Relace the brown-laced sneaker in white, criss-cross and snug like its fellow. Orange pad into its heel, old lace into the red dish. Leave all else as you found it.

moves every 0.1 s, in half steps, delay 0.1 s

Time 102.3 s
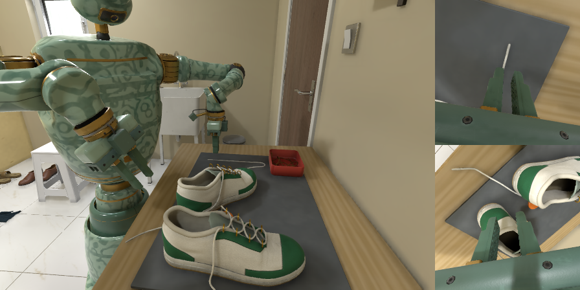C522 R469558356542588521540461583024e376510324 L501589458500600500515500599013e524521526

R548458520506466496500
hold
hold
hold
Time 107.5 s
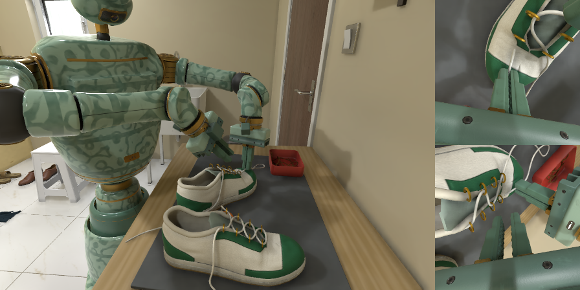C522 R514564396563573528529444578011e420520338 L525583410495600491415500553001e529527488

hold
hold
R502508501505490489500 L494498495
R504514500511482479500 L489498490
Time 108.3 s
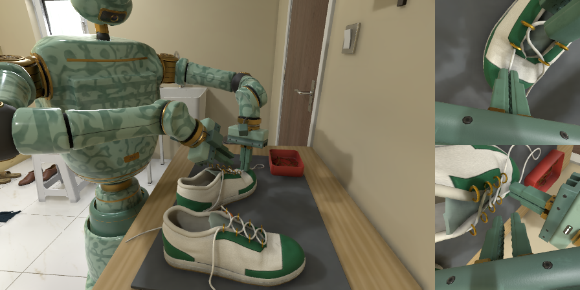C522 R515566396567564537516438577011e416526337 L524583409495600491415500553001e529527486

hold
L497496496
R499496502501500498500 L496494495
R501494503504500497500 L496494494
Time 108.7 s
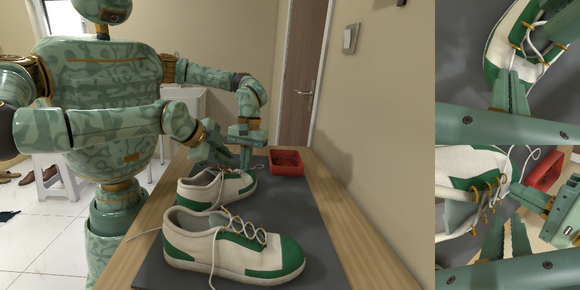C522 R515566396567564537516438577011e416526337 L523583408495600492415500553001e529527486

R502492501504500497500 L496496495500496500500
R505492498504500497500 L491498495501482503500
R505494498505500496500 L486498497502466505500
R505496498507500499500 L482498495504456506500
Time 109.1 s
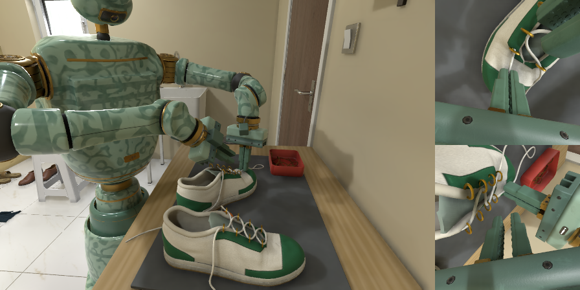C522 R516565396568561540514435575011e416527337 L522582407494599491409498542001e529528485

R506498496508498502500 L482498495505454507500
R509502496512496506500 L485498494504456505500
R509508496515494510500 L488498496500456504500
R512516495518490518500 L489500495486466509500
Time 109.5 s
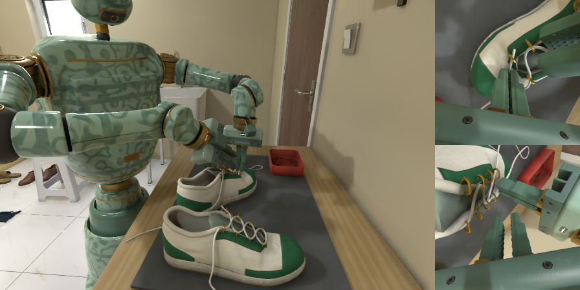C522 R518566395565560546516430570011e417528337 L519582406493599492401494510001e528530483

R513524493520488526500 L493502492473476513500
R515536492524486537500 L497504492464486513500
R514540491525484542500 L497502492461492511500
R509526496518488530500 L497500496474496507500
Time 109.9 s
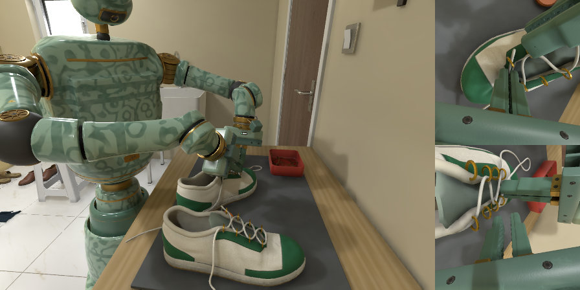C522 R521573393544565561527425560011e425532345 L517583404487594468401486500001e527538494

R503508499 L498498499489498503500
R498500499501500503500
hold
hold
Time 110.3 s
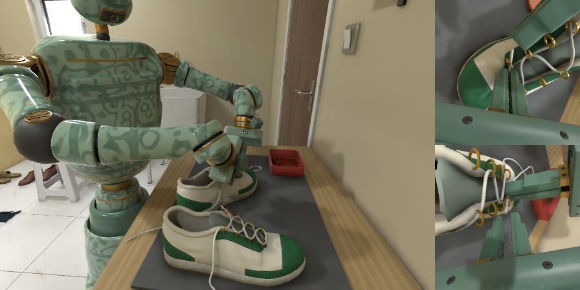C522 R521574392539565565530424558011e428533348 L517583403485592464401484500001e526540496

hold
hold
hold
hold
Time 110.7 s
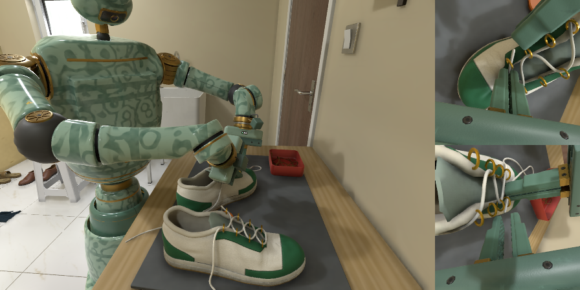C522 R521574392539566565530425558011e428533348 L517583403485592464401484500001e526540496

hold
hold
hold
R500502504503494490500
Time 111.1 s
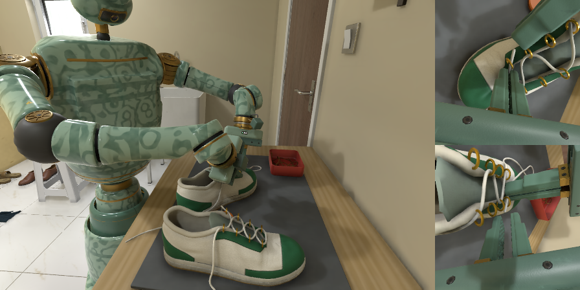C522 R522574392539566565530425558011e428533348 L517583403485592464401484500001e526540496

R501506507506486480500
R503508508508484475500
R504506509508484475500
R504506509506486480500
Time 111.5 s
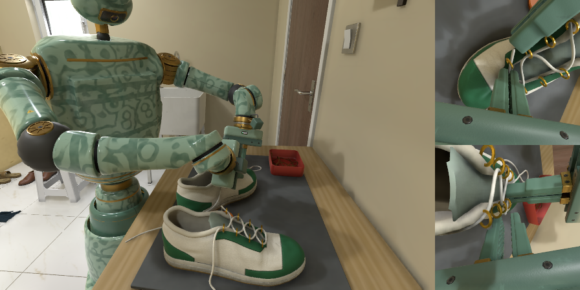C522 R522576394541558571515419557011e427538349 L517583403485592464401484500001e526540496

R503506511505490487500
R505506512
R503506511
hold
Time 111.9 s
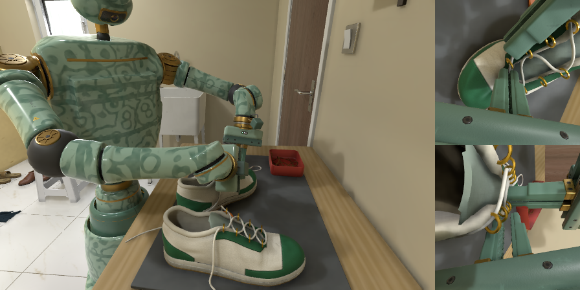C522 R523577396541552575505417556011e427542352 L517583403485592464401484500001e526540496

R501500503
hold
R499498502500500500489
hold
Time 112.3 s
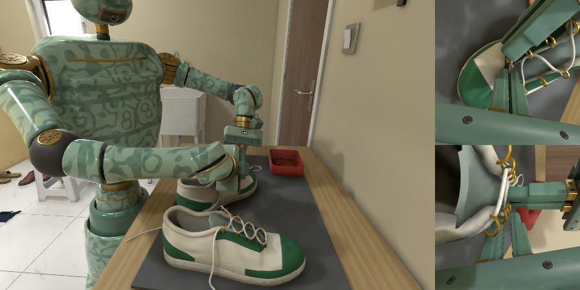C522 R523577396541552574505417556002e428542352 L517583404485592464401484500001e526540496

hold
R500500500
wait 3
L499500502500500500510
L499500502500500500506
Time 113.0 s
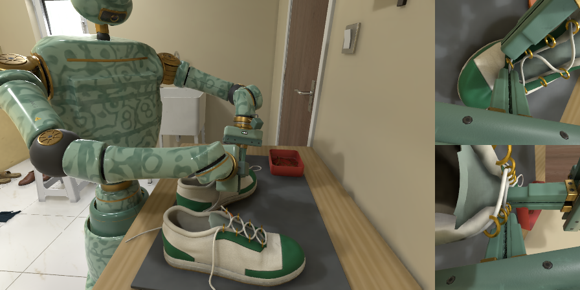C522 R523578396541552574505417556002e428542352 L517583403485592464401484500001e526540496

L501492503498500499500
L503480508496502498500
R497496496 L504466497491504495500
R495492488 L500458473483506494500
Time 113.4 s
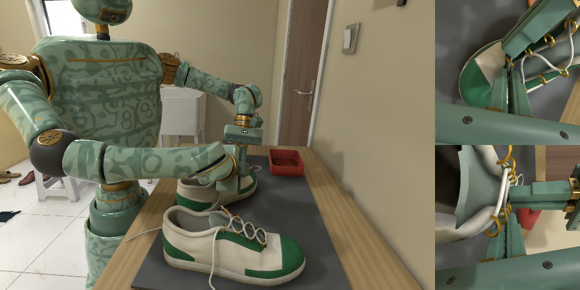C522 R523578396541552574505417556002e428542352 L518580404486591462401485501005e527539498

R495486479498502499500 L499456450475508492509
R498482474494504499500 L498460438471510490500
R499476472488506501500 L500470448477508493500
R499472472486508502500 L499484475488504496500e497514489
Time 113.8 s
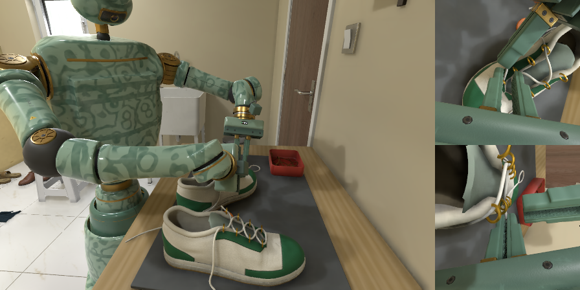C522 R523575392543554572506419558002e426539349 L518572394489585448401492509014e526539494

R498468470484510501500e488462471 Le496510498
R498468470485510499500e489460474
R499474475489506499500
R499488488494504499500
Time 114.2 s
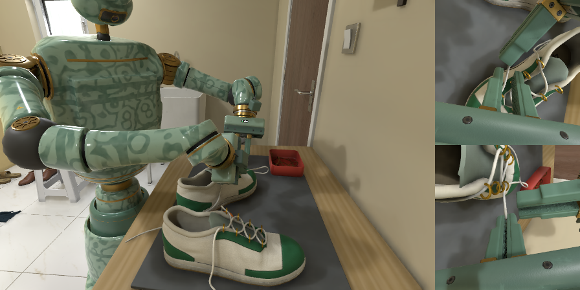C522 R523568385548562563510425566002e424532344 L518571392489583445401493510014e526541494

R499498497 L500500500
hold
hold
hold
hold
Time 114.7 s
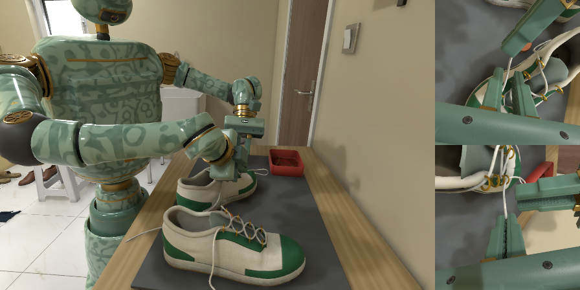C522 R523568384548562561511426567002e423532343 L518571392489583445401493510014e526541494

hold
L497498501
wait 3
L498508495493488501500
L497518489488478501500
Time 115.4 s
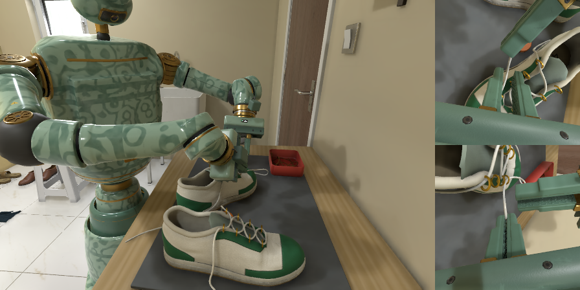C522 R523568384548562561510426567002e423532343 L518571392489583445401493510014e526541494

L496522487
L496516487496494500500
L497508492
hold
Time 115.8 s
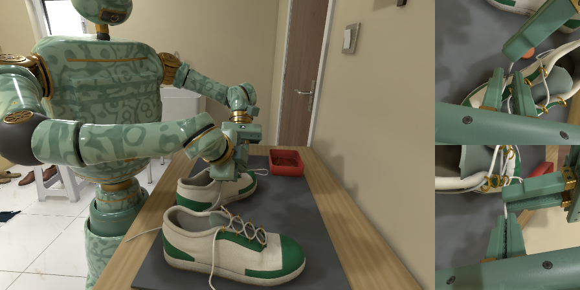C522 R523568385548562561510426567002e423532343 L517574390494580440400493501014e524545494

hold
L499500502500500500487
hold
hold
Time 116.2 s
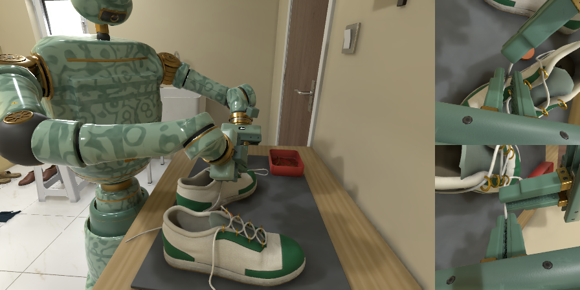C522 R523568384548562561510426567002e423532343 L517575389494580440400493500001e524546494

hold
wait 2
R500498500500500500510
R499498502500500500509
R499498502
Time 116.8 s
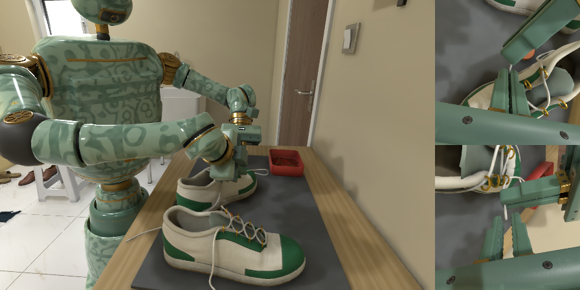C522 R523567385548562561511426567011e424532343 L517575389494580440400493500001e524546494

hold
R497492492
R490480479
R490478477
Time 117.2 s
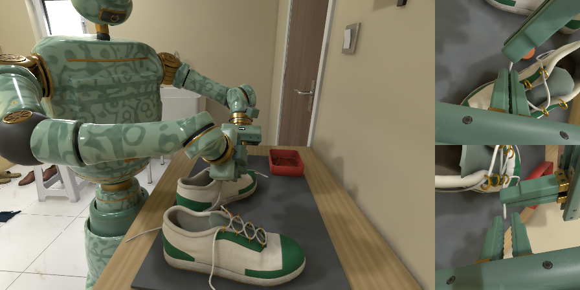C522 R523567384548562561511426567011e423532343 L517575389494580440400493500001e524546494

R493486487
hold
hold
R500498500
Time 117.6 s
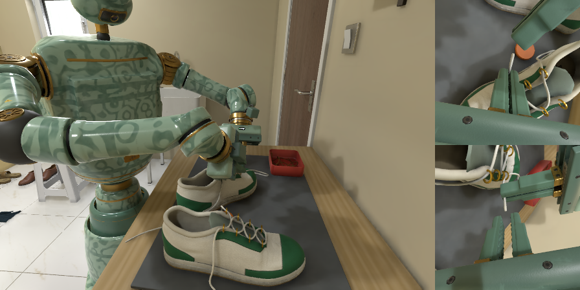C522 R521564381548562561511426567011e422530342 L517575389494580440400493500001e524546494

hold
hold
hold
hold
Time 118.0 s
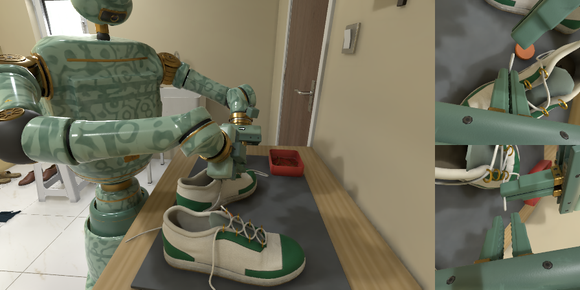C522 R521564381548562561511426567011e422530342 L517575389494580440400493500001e524546494

hold
L498490504511516492500
L496482507523530482500
L496478512527538478500
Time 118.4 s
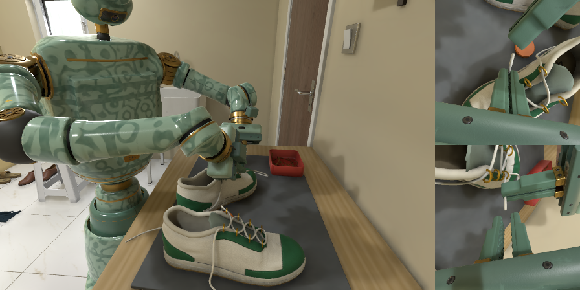C522 R522564381548562561511426567011e422530342 L517574390493583444400496507001e524544493

L495484518528538481500
L498486526528540481500
L498490530526540480500
L499492533527538478500
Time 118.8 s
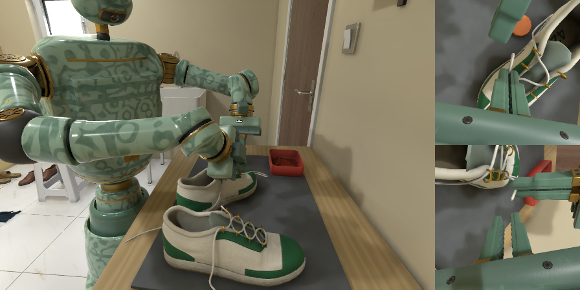C522 R522564381548562561511426567011e422530342 L517571395494594466408508539001e528530486

L498498535529538479500
L498502535529538479500
L499506533526538480500
L499508533526538480500
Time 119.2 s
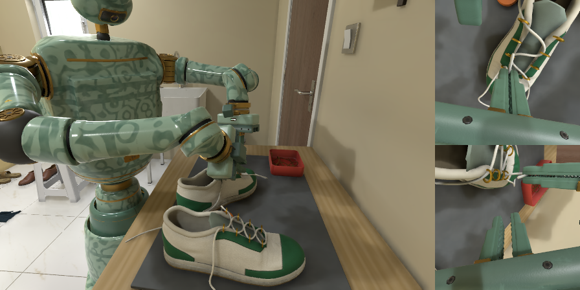C522 R521564381548562561511426567011e422530342 L517572402503599486424511564001e529520482

L499510533528538481500
L499512529526536480500
L500514522523534481500
L498518513519526485500
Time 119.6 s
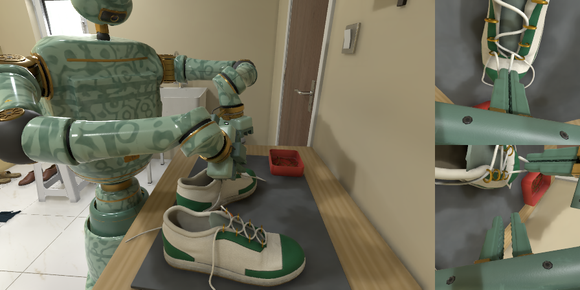C522 R521564381548562561511426567011e422530342 L517574408515599502445507583001e529514477

L497520505514516491500
L497514501506508496500
hold
hold
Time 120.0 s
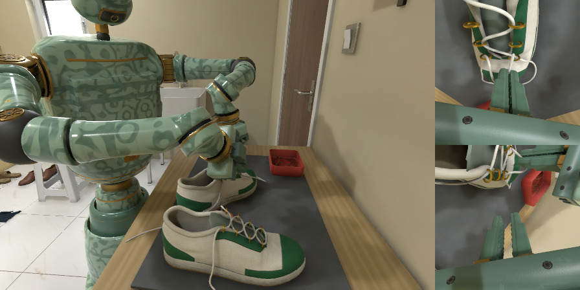C522 R521564381548562561511426567011e422530342 L517577409520598507452504588001e528513474

hold
hold
hold
hold
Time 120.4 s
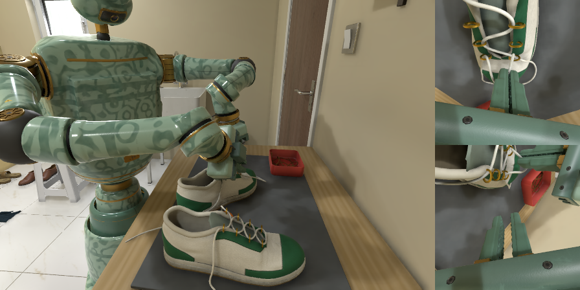C522 R521564381548562561511426567011e422530342 L517577409520598507452504588001e528513474

hold
hold
L493502496
L488504494
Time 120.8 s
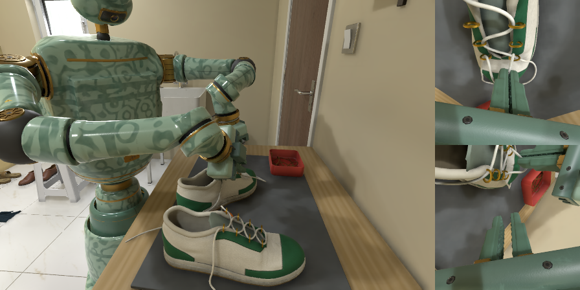C522 R521564381548562561511426567011e422530342 L517577408519598506452504588001e528513474

L486504493
L489502495501504498500
L493500492504522500500
L496498487509540500500
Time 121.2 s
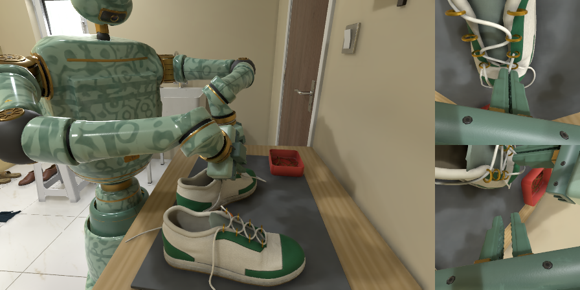C522 R521564381548562561511426567011e422530342 L514578407520598507457503590001e527513472

L497498485511550501500
L498498486511552501500
L498498486511552501500
L497500489508550502500e497496489
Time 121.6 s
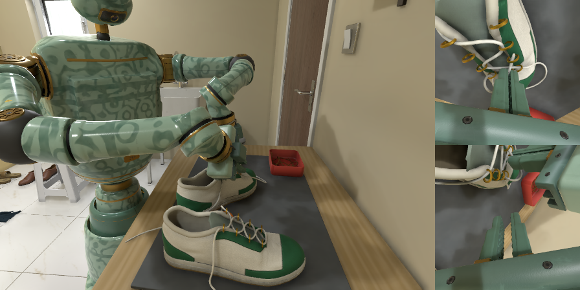C522 R521564381548562561511426567011e422530342 L514578404522597507488496599001e526511469

L496500491502540510500
L494504495493528521500
L495504497483512534500
L493506501476500542500
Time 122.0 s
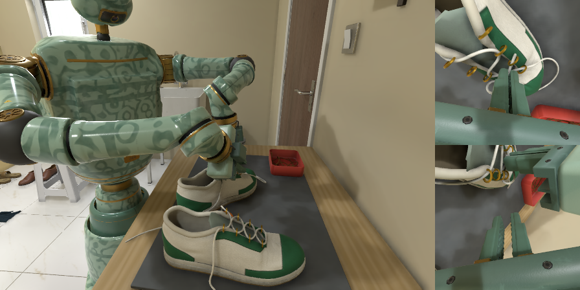C522 R521564381548562561511426567011e422530342 L513579402513599502514497599001e527511469

L495506502474494547500
L495506502475492548500
L494504499477494549500
L494502499479494545500
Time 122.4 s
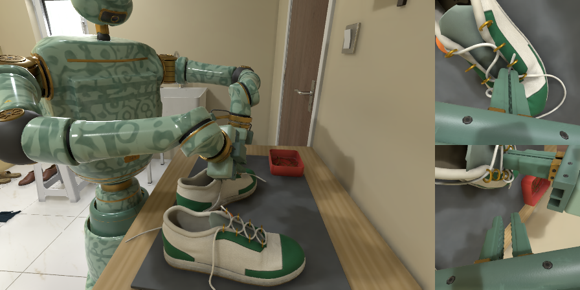C522 R521564381548562561511426567011e422530342 L512580402475595482507520598001e530524485

L496500500487496529500
hold
hold
hold
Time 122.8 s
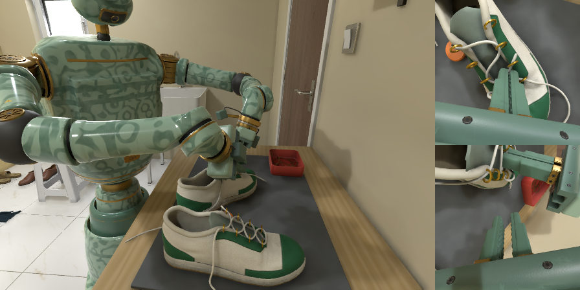C522 R521564381548562561511426567011e422530342 L511580402464590476502526597001e529527488

hold
hold
hold
R489498512481486484500
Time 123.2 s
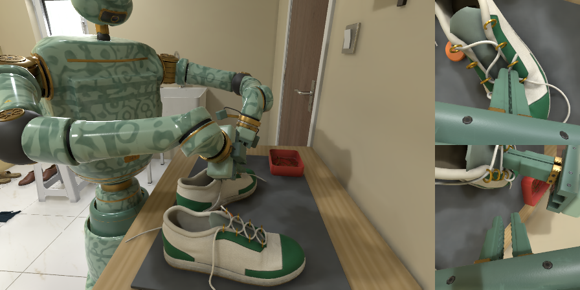C522 R521564381548562561511426567011e422530342 L511580402464590477502526597001e529527488

R479496523464474466500
R474494529457468457500
R475494527456466459500
R475496527453466460500
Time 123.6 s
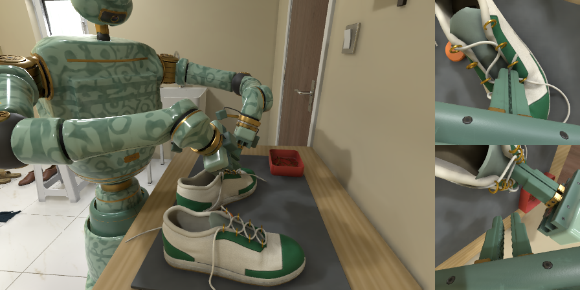C522 R517563386554565554478449583011e417531338 L511580402464590477502526597001e529527488

R475496527450466461500e480492485
R475496527451466464500e484490487
R476494528450464465500e488492492
R476496528449464467500e491494495
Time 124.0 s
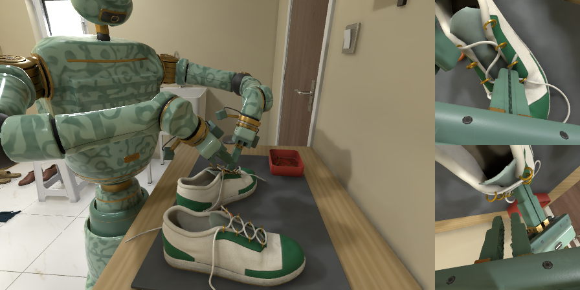C522 R512563392560567544448491585011e414530336 L511580402464590477502526597001e529527488

R475496527448464469500
R474496529448464471500
R475496527447464473500
R476496528446464474500
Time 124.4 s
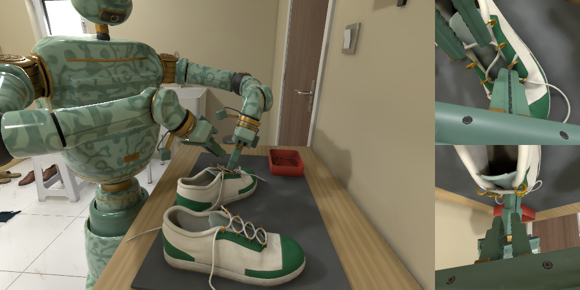C522 R507562397564568535433529568011e413529335 L511580402464590477502526597001e529527488

R476496528446464474500
R475498527445464476500
R475496527443464480500
R475496527442464481500
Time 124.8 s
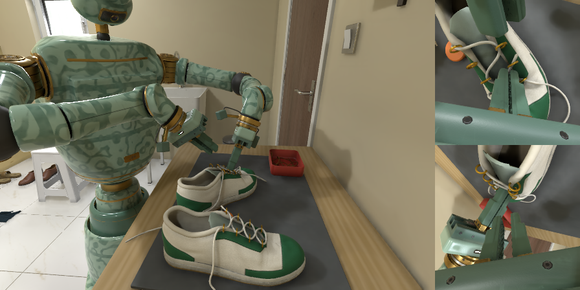C522 R502562404570568523428565525011e415525336 L511580402464590477502526597001e529527488

R477496527446466483500
R486498515466480492500
R495498506486492497500
hold
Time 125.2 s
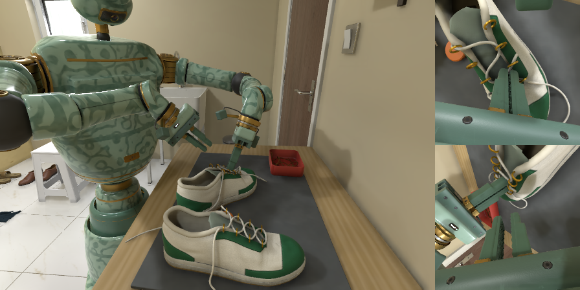C522 R498561407572568516432573495011e419522338 L511580402464590477502526597001e529527488

hold
hold
R509516500505510489500
R519532498512518477500
R521540498513522471500
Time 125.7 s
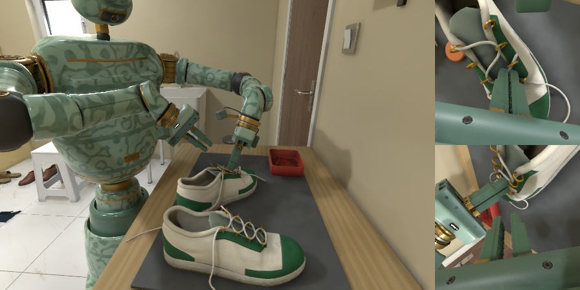C522 R500563407576564515436576499011e418529338 L511580402464590477502526597001e529527488

R522538496513522471500
R522538496512522472500
R520536497511520474500
R510522498507514481500
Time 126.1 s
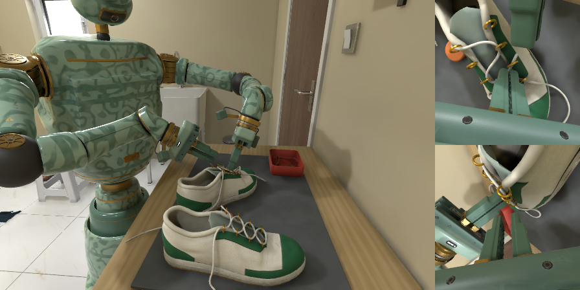C522 R505572406588547507453587515011e414547343 L511580402464590477502526597001e529527488

R503508499
hold
hold
R503504499497500501500
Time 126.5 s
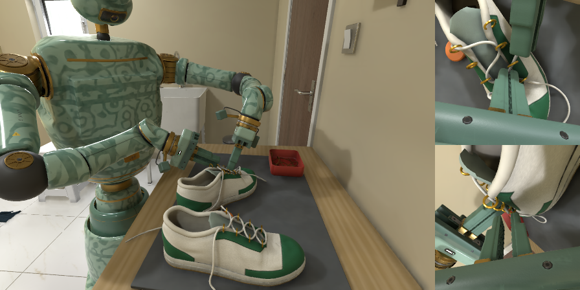C522 R506574406591541504459589519011e413550345 L511580402464590477502526597001e529527488

R508508497495502502500
R510508498
R509506500
hold
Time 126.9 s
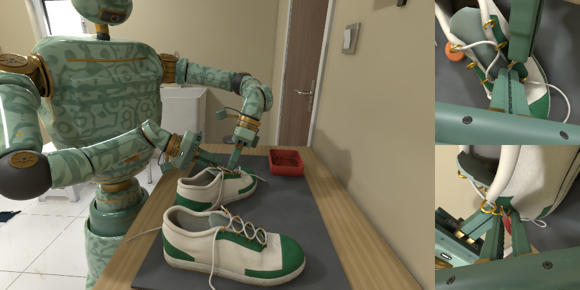C522 R507575406591542503458589518011e414551345 L511580402464590477502526597001e529527488

R502500501
hold
R500498500500500500489
hold
hold
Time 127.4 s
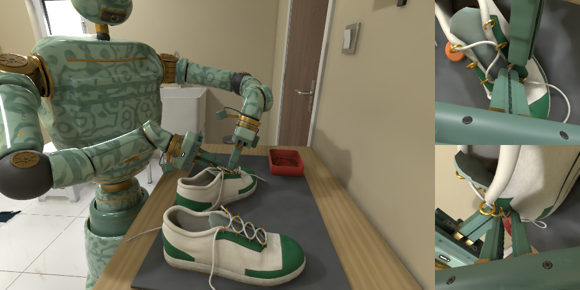C522 R508575406591542503458589518002e414551346 L511580402464590477502526597001e529527488

hold
hold
hold
L498500499498500499510
L498500499498500499506
